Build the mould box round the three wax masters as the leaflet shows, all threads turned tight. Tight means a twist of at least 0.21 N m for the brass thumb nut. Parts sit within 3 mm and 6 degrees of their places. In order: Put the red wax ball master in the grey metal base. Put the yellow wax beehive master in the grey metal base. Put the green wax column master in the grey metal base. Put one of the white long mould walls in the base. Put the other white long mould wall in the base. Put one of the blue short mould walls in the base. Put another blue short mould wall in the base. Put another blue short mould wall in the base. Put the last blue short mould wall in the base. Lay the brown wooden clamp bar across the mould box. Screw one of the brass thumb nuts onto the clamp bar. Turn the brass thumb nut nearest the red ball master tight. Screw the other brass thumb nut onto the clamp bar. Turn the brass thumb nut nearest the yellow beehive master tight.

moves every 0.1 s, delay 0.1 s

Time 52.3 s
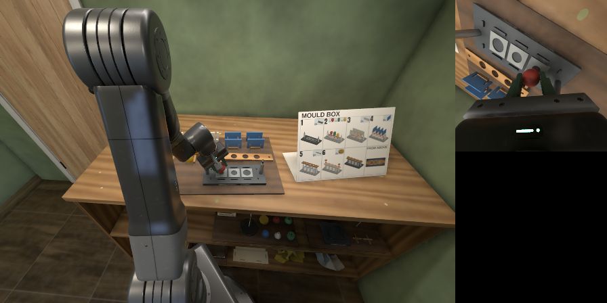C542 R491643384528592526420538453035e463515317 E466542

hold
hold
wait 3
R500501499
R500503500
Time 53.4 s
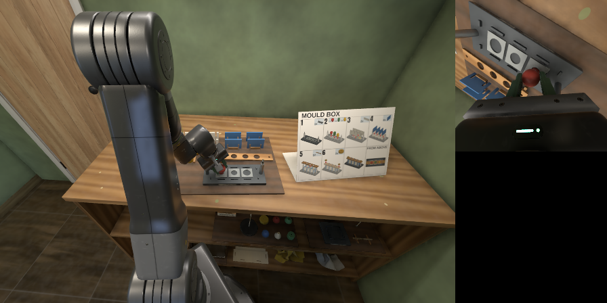C542 R491646385528592526420538453035e463516320 E466542

R500504499
hold
R500499499
hold
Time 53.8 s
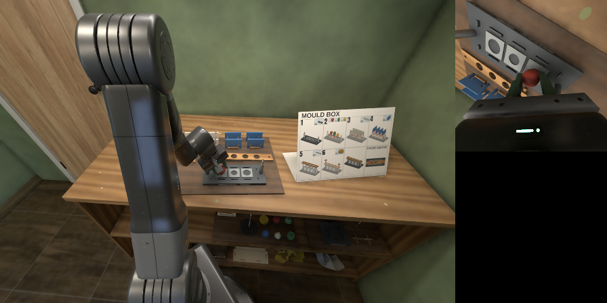C542 R491646385528592526420538453035e463516320 E466542

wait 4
R499500499500500500510
hold
hold
hold
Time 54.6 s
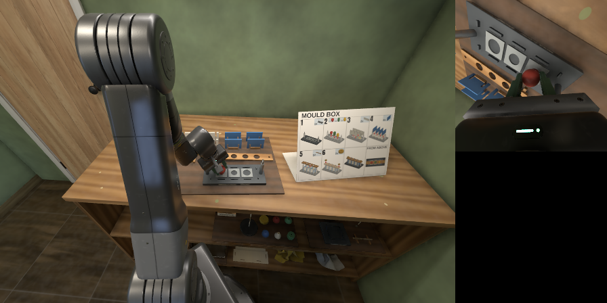C542 R491647385528592526420538453043e463516320 E466542

R500499499
hold
R499496498
R496488496
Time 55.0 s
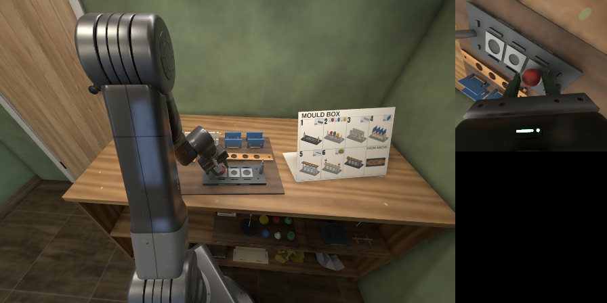C542 R491646384528592526420538453045e463516320 E466542

R494476494499498498500
R495465495496493494500
R496460498492488491500
R493460503489483488500
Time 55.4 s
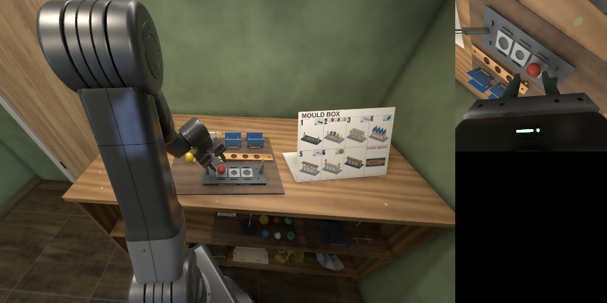C542 R489635383532592525426540446045e462513311 E466542

R487465508488480486500
R479474514487479484500
R472483520487479484500
R465492525487479485500
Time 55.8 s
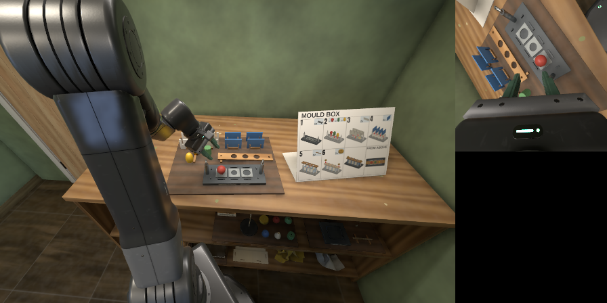C542 R480621389546587519459539418045e457512308 E466542

R461496527487479485500
R459498529488478485500
R460501528488478485500
R464507525488479485500
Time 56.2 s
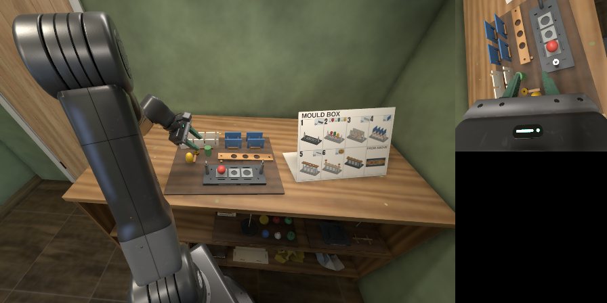C542 R464620401558579520496527404045e446518320 E466542

R471514520488479485500
R480522515488480486500
R488527509489482487500
R494529504492485490500
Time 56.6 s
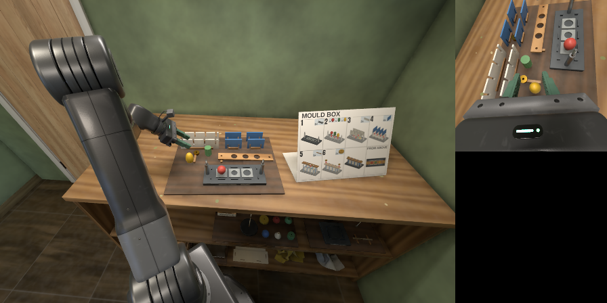C542 R454629408568569525528507404045e435526331 E466542

R498525501495490494500
R500518500497495497500
R501511499
hold
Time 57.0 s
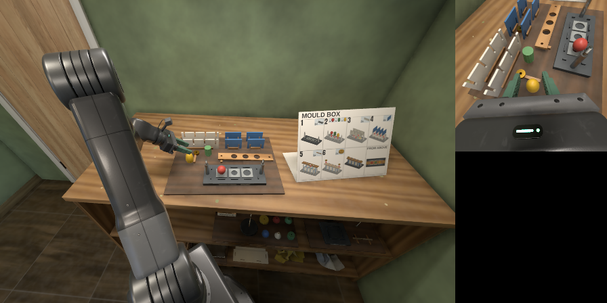C542 R453638409570566527537499407045e432531336 E466542

hold
hold
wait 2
R500509499501501501511
R500519499
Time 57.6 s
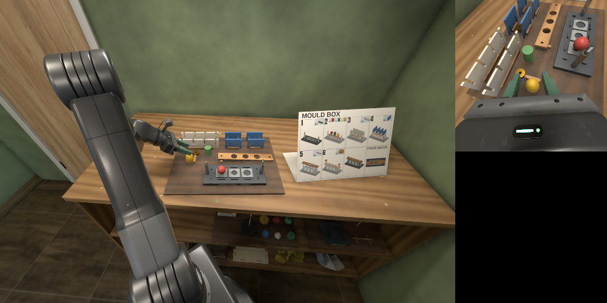C542 R453638409570566528537500407045e432531336 E466542

R500525499
R500525499
R500520498
R500512499
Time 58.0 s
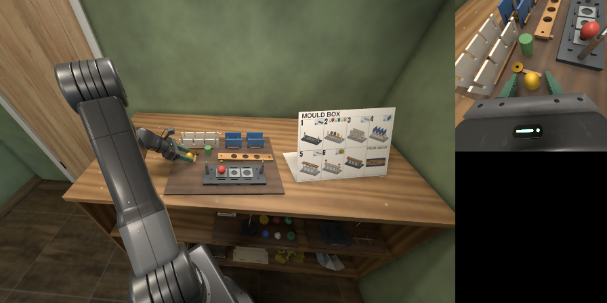C542 R453650408570566527536500407056e429537342 E466542

R500505499
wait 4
R501499499500500500475
hold
hold
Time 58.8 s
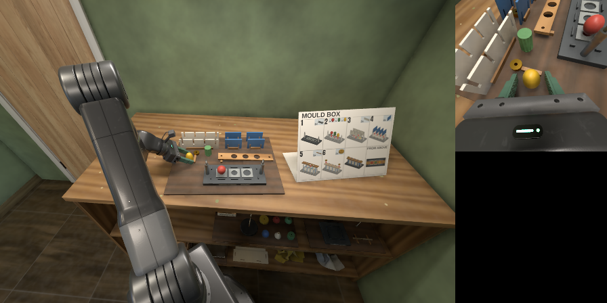C542 R454651408569567527536500407056e429538343 E466542

hold
hold
hold
R500498499
R500488499500500500497
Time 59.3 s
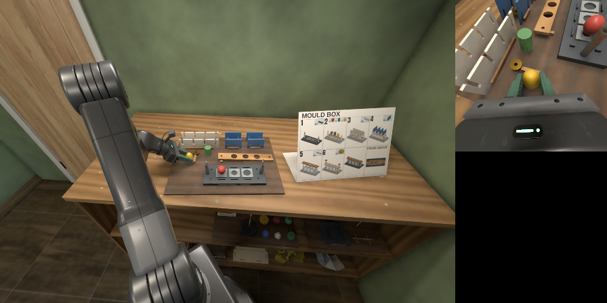C542 R454651408569567527536500407034e429537343 E466542

R501477498500502500497
R506467496500509501497
R513465493500515500500
R526470489500518500500
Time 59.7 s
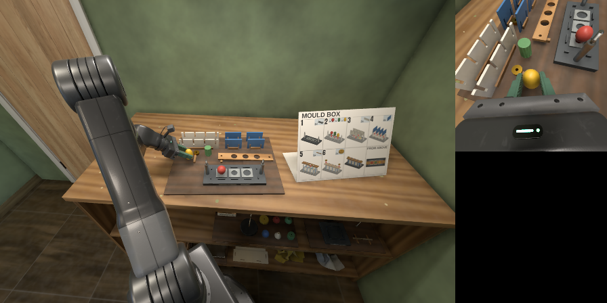C542 R455641408571567521528501404034e433532338 E466542

R538479485500519500500
R547489482500519500500
R551496480500518499500
R553499479500518499500
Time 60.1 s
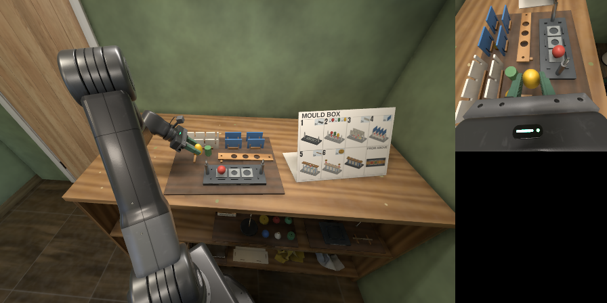C542 R472633401574567501501500400034e442529337 E466542

R552499479500518500500
R552499480500518500500
R552499480500518499500
R551499480500517499500
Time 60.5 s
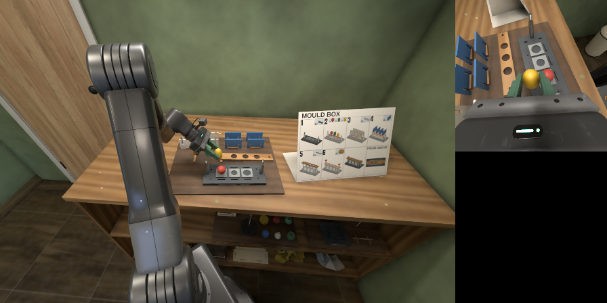C542 R494633392571567481474500403034e454529340 E466542

R550500480500516499500
R547503481500516500500
R541507483500516500500
R525515489500512499500
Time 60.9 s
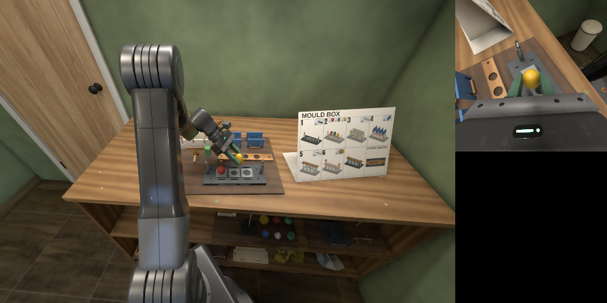C542 R515635385565567464452500413034e466531343 E466542

R509521494500507499500
R500520498
R500514499500501500500
R500507499
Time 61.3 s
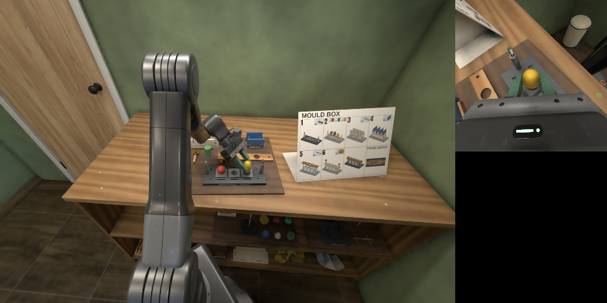C542 R520642382562567458444500417034e468535348 E466542

hold
hold
hold
hold
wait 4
